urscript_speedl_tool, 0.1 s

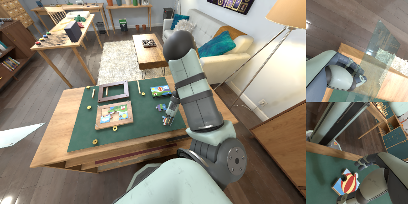R 112 549 300, 0 100 1, -50 1 -86, 69, tips 12 -2 104, 20 80 105, 5 80 105, -8 34 55. L -622 394 82, -8 35 93, 19 -91 36, 0, tips 13 -35 104, 17 -48 104, 4 -44 105, -10 -45 101. Base. Head -34 52. Camera 600, 0 79 61, 100 0 0

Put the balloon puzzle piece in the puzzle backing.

speedl(in_tool([0.002, 0.023, 0.049, 0.00, 0.01, 0.09]), a=5) # right
rq_move(36) # right
set_thumb([0.000, 0.000, 0.000]) # right
set_index([0.000, 0.000, 0.000]) # right
set_middle([0.000, 0.000, 0.000]) # right
set_ring([0.000, 0.000, 0.000]) # right
speedl(in_tool([0.000, 0.000, 0.000, 0.00, 0.00, 0.00]), a=5) # left
rq_move(255) # left
set_thumb([0.000, 0.000, 0.000]) # left
set_index([0.000, 0.000, 0.000]) # left
set_middle([0.000, 0.000, 0.000]) # left
set_ring([0.000, 0.000, 0.000]) # left
set_base([0.000, 0.000, 0.00])
set_head([0.00, 0.00])
